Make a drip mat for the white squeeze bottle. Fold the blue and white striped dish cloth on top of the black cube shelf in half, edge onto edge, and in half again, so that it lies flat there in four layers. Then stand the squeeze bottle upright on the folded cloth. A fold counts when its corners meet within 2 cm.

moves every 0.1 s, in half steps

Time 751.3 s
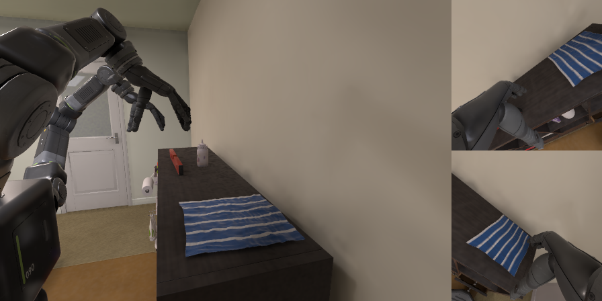C512 R460514392500600500596500529096t515488623i521606624m504606625r487607622l472604602e437501313 L425524472500600500404500471096t515512623i521394624m504394625r487393622l472396602e337518481

R501502496 L501502498
hold
L499502502500498500500
L495502509499496497500
L488504517497494497500
L482506525495492496500e477518504
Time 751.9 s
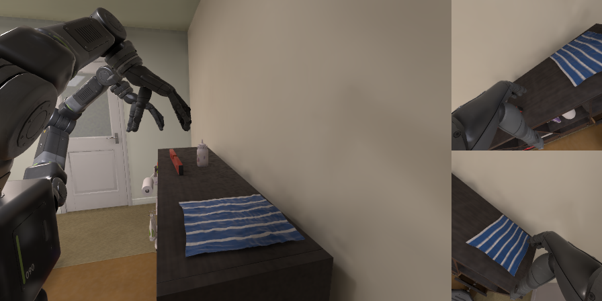C512 R460514392500600500596500529096t515488623i521606624m504606625r487607622l472604602e437501313 L423524474502600499405501468096t515512623i521394624m504394625r487393622l472396602e336519482

L477510534495488496500e473520505
L473512539494486494500e468526507
L469516544492484493500e465536513
R503504499 L466522547490484492500e465544515
L467528550488484491500e467550516
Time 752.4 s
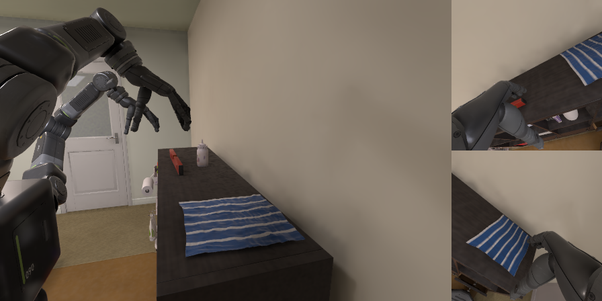C512 R460514392500600500596500529096t515488623i521606624m504606625r487607622l472604602e437501313 L416528484508599492410504457096t515512623i521394624m504394625r487393622l472396602e329527484

L469534550488484491500e468556518
L472540547486484491500e472560519
L475546544486486493500e477564522
L484550539484488492500e485568522
L494554534484490492500e496568524
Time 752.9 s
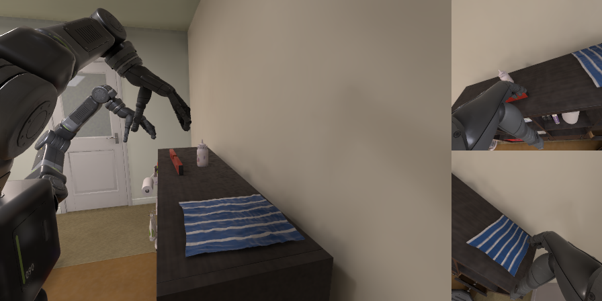C512 R460514392500600500596500529096t515488623i521606624m504606625r487607622l472604602e437501313 L410538495517597481416504446096t515512623i521394624m504394625r487393622l472396602e322542489

L506556524484494492500
L516556514485498495500
L526554505487500495500e526562527
L536550496491502497500e535556526
L547544483492504497500e549552529
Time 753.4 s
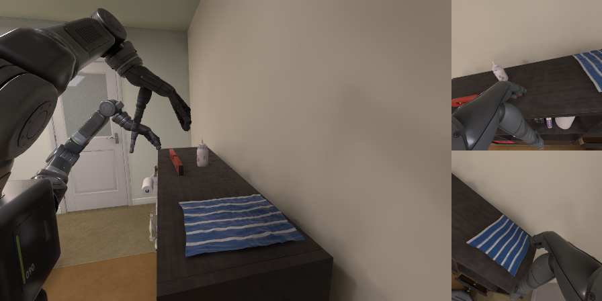C512 R460514392500600500596500529096t515488623i521606624m504606625r487607622l472604602e437501313 L414549498522593471417503444096t515512623i521394624m504394625r487393622l472396602e326559495

L552536474494508498500e554544528
L557528466497510497500e561536526
L563524457503512499500e566528522
Re497498503 L567520446506514500500e573518520
L569514438510518502500e576506515
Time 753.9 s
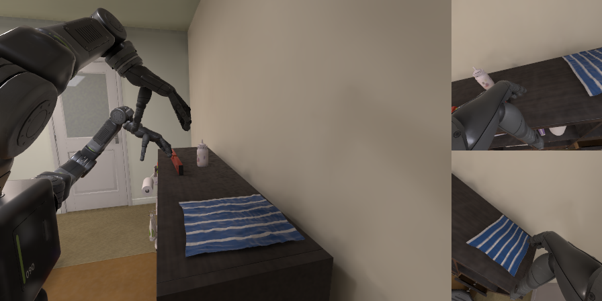C512 R460514392500600500596500529096t515488623i521606624m504606625r487607622l472604602e437501313 L428555490521593468413503451096t515512623i521394624m504394625r487393622l472396602e341567501

Re497498501 L567508433515520501500e574492512
Re499500504 L564504430518520502500e574482508
L554500433521516501500e565474502
L545496435523516502500e559470500
L539496440523514500500e553462496
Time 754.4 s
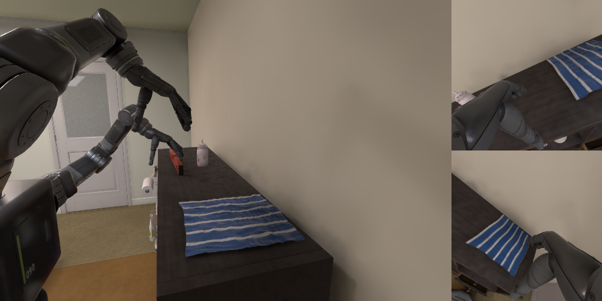C512 R460514392500600500596500529096t515488623i521606624m504606625r487607622l472604602e436501313 L442556473515597481406508467096t515512623i521394624m504394625r487393622l472396602e357562503

L533494446523512500500e543460494
L527494450522510499500e541462492
L522494457519508501500e538464490
L518494462519506501500e529466491
L515494471517504500500e518466492
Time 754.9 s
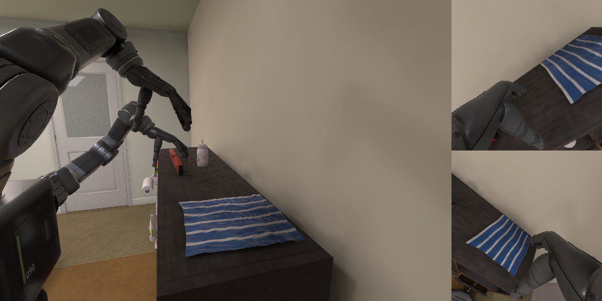C512 R460514392500600500596500529096t515488623i521606624m504606625r487607622l472604602e436501313 L448554464514599497404512476096t515512623i521394624m504394625r487393622l472396602e367554501

L510496478513504500500
L506498483509502499500
L504500489506502500500
L503500492
hold
